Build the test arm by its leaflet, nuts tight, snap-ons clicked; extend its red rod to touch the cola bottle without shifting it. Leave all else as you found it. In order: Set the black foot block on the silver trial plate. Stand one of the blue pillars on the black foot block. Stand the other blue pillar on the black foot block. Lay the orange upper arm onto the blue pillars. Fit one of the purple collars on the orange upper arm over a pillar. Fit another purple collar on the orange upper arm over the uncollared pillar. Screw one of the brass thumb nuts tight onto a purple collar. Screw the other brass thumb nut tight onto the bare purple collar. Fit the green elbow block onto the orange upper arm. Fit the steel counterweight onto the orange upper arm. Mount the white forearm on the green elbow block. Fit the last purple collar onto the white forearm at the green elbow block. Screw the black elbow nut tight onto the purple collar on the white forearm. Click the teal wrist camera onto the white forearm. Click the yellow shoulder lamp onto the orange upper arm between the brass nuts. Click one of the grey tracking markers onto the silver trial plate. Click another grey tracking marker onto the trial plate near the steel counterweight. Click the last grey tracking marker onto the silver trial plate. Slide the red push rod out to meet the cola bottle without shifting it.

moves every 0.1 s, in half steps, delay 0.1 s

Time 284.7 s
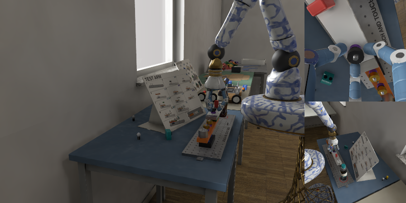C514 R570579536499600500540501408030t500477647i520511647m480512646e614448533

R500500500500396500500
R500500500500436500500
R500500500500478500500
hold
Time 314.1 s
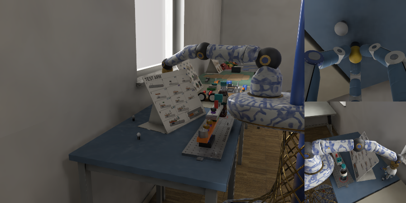C514 R524603671499600500401499487016t500484647i514508647m486508647e571518608

Rt500511494i485491491m515491491
Rt500512494i485491491m516491491
hold
Ri485492491
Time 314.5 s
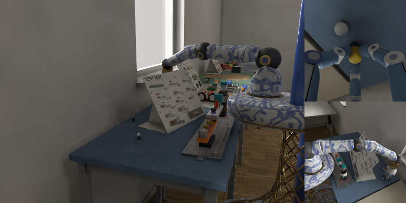C514 R524603671499600500401499487014t500485646i513507646m487507646e571518608

Rm515492492
hold
hold
R499472490
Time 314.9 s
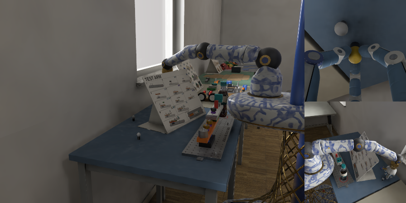C514 R524603671499600500401499487014t500485646i513507646m487507646e571518608

R497442478500498500500
R492416458e483422455
R488402441499496498500
R487394430499496496500
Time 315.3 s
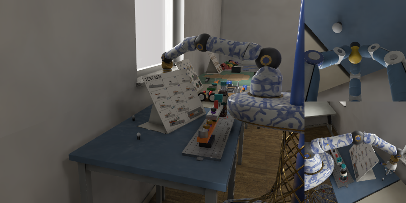C514 R522589664499600500401499486014t500485646i513507646m487507646e569507602

R487390429497496497500
R487390429497496497500
R487390429499496496500
R487390429499496496500
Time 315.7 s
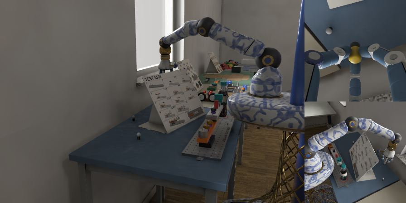C514 R519565648500600499402500482014t500485646i513507646m487507646e569487589

R487392429497496497500e513450449
R491396423497496497500
R499402414499496496500
R514422403499494498500
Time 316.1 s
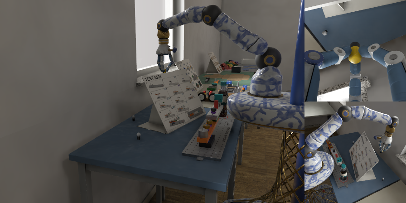C514 R517540629502600499402501479014t500485646i513507646m487507646e575471573

R529448391499492503500
R546480385499492504500
R559506385501494504500
R564522388501494504500
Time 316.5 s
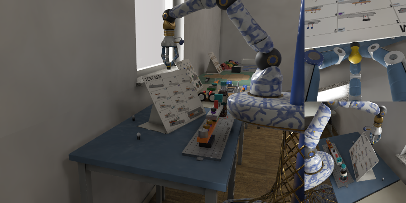C514 R525534608498600500403498474014t500485646i513507646m487507646e586458561

R564528390501492504500
R565532392501492504500
R564534390501492504500
R557538388501490502500
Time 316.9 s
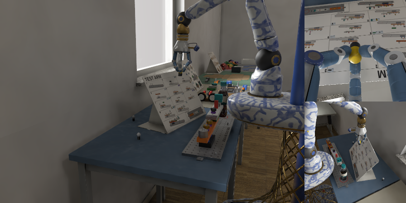C514 R540542580493600502406494468014t500485646i513507646m487507646e612445552

R548542387500488500500
R540546387499488498500
R534548387499486498500
R527550385499484496500
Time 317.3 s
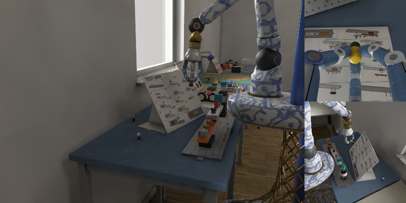C514 R548551558493600502408494460014t500485646i513507646m487507646e620443551

R524554384499484496500
R522556385499484496500
R521554385498484494500e468516443
R520554384498484494500
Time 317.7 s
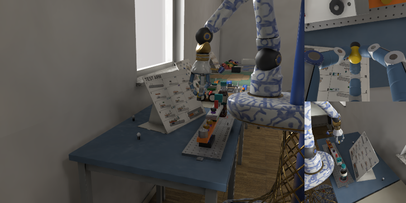C514 R554564529496600502415497448014t500485646i513507646m487507646e614446540

R519554386499484496500
R516548402497484497500
R512542422497488497500
R506536449497492499500
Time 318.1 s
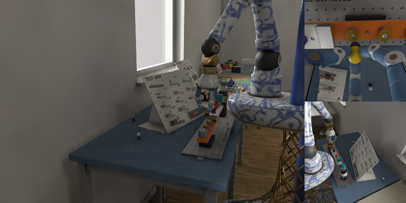C514 R558574509498600501421500439014t500485646i513507646m487508646e609450530

R502530476
R501516491
R499504498
hold
